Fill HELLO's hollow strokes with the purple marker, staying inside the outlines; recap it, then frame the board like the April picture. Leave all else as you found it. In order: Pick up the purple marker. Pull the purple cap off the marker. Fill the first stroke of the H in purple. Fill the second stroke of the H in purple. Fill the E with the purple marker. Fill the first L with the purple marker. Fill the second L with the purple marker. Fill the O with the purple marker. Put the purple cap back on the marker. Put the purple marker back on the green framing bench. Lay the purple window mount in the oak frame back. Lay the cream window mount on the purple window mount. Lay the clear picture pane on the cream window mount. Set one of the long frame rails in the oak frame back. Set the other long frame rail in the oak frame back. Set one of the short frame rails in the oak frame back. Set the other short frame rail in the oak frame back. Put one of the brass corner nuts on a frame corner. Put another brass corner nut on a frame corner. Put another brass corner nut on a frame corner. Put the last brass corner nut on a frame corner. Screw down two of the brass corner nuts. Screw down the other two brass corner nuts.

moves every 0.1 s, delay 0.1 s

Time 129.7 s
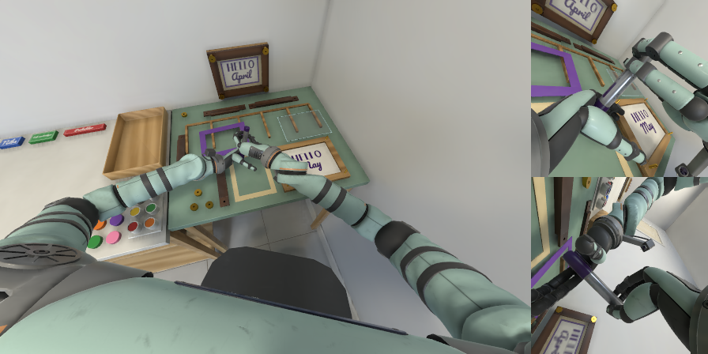C559 R480603349478523595406469486013t513527604i518552605m503552605e571605269 L488622340597515479484472405076t513509604i517420607m503422606e390591279 E510553

hold
hold
Re506491508 Lt500501500
Re511484515
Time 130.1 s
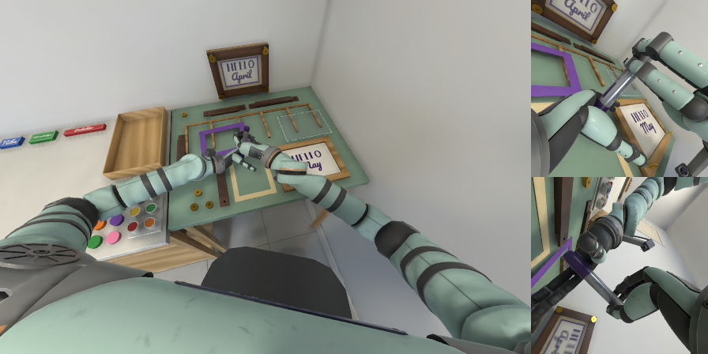C559 R480603349478523595406469486013t513527604i518552605m503552605e573604270 L488622340597515479484472405081t513510603i518411604m503411605e390592279 E510553

Re511481517
Re511479519
Re511475521
Re509471523
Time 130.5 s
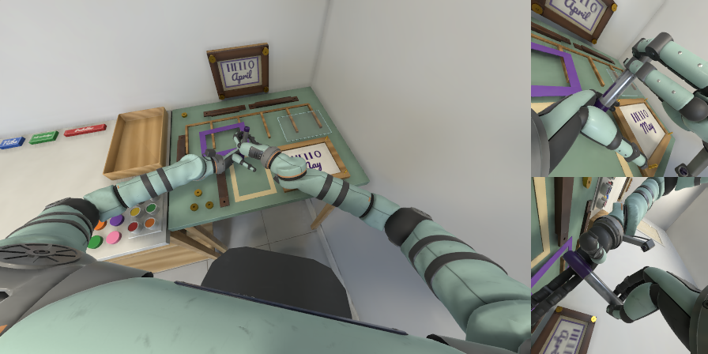C559 R480603349478523595406470486013t513527604i518552605m503552605e578595278 L488623340597515479484472405081t513511603i518411604m503411605e390592279 E510553

R500498499e507465525
Re504459526
Re499455527
Re493451526
